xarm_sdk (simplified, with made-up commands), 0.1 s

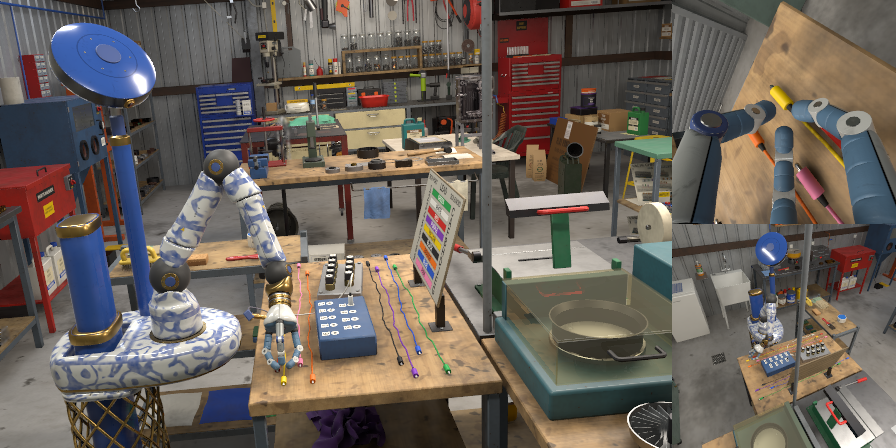R 364 -251 937, 0 -75 -67, 0 67 -75, 18, tips 0 -17 147, 15 8 147, -15 9 147. Base. Camera 471 -1662 1685, 3 96 -27, 100 -6 -7
arm.set_servo_cartesian([364.5, -251.0, 937.1, -131.7, 0.0, -180.0])
arm.set_gripper_position(108)
arm.move_thumb(0.0, -16.9, 146.7)
arm.move_index(14.6, 8.3, 146.8)
arm.move_middle(-15.0, 8.8, 146.8)
base.move(0.0, 0.0, 0.0)

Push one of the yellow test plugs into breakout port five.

arm.set_servo_cartesian([364.4, -260.9, 928.0, -131.9, 0.1, -179.7])
arm.set_gripper_position(106)
arm.move_thumb(0.0, -16.5, 146.1)
arm.move_index(14.5, 8.2, 146.8)
arm.move_middle(-15.0, 8.9, 146.6)
